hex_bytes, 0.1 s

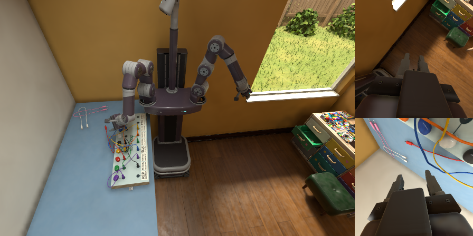R -412 886 799, -70 66 27, 36 65 -67, 59. L 542 762 1016, 51 78 36, 59 -1 -81, 25. Base. Camera 1043, 3 70 71, 100 -5 0

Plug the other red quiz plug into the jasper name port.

80F7BB8998898759B25F2800800800800800800BC5800800800
